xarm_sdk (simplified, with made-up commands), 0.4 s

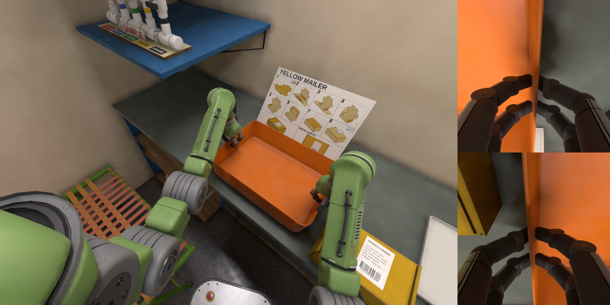R 483 -231 881, 25 -13 -96, 46 89 0, 0, tips 19 -6 146, 18 7 146, -18 6 146, -18 -6 146. L 670 138 881, 24 -12 -96, 46 89 0, 0, tips 18 5 146, 18 -7 146, -18 -7 146, -18 6 146. Base. Head 14 50. Camera 109 18 1488, 62 15 -77, 24 -97 0
right.set_servo_cartesian([482.7, -230.7, 881.4, 179.9, 16.2, 152.7])
right.set_gripper_position(0)
right.move_thumb(18.8, -5.8, 145.7)
right.move_index(18.4, 6.9, 146.0)
right.move_middle(-18.4, 6.2, 145.9)
right.move_ring(-18.4, -6.4, 146.0)
left.set_servo_cartesian([670.1, 137.8, 880.7, -179.9, 15.6, 152.9])
left.set_gripper_position(0)
left.move_thumb(18.4, 5.2, 146.0)
left.move_index(18.4, -7.5, 146.4)
left.move_middle(-18.4, -6.6, 145.8)
left.move_ring(-18.4, 6.0, 146.1)
base.move(0.0, 0.0, 0.0)
head.move(13.9, 49.9)

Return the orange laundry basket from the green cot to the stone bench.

right.set_servo_cartesian([480.9, -231.2, 880.7, 179.9, 16.2, 152.9])
right.set_gripper_position(2)
right.move_thumb(19.3, 14.3, 133.8)
right.move_index(17.4, -22.2, 128.9)
right.move_middle(-19.4, -22.8, 127.0)
right.move_ring(-19.4, 22.5, 127.8)
left.set_servo_cartesian([669.3, 137.6, 880.6, -180.1, 15.6, 152.8])
left.move_thumb(17.9, -15.1, 134.6)
left.move_index(18.4, 23.3, 127.4)
left.move_middle(-18.4, 22.3, 127.8)
left.move_ring(-18.4, -24.0, 126.9)
base.move(0.1, -0.1, 0.0)
head.move(13.8, 49.8)
